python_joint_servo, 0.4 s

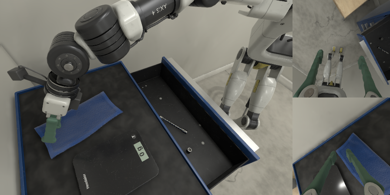R joints -44 139 6 32 -20 39 8, 728 -838 251, 38 -32 -87, -88 -41 -23, 35. L joints 146 -5 -100 78 -84 34 172, 515 -37 331, -8 0 -100, 0 -100 0, 124. Torso joints 450. Camera 837 -551 668, -59 -12 -80, -27 96 6
right.servo_j([-0.773, 2.426, 0.097, 0.556, -0.356, 0.681, 0.138])
right.gripper.move(0.035)
left.servo_j([2.540, -0.095, -1.752, 1.364, -1.463, 0.596, 3.011])
left.gripper.move(0.124)
torso.move(0.450)

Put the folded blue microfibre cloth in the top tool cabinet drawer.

right.servo_j([-0.575, 2.418, -0.075, 0.857, -0.279, 0.603, -0.195])
right.gripper.move(0.046)
left.servo_j([2.540, -0.095, -1.752, 1.362, -1.463, 0.596, 3.010])
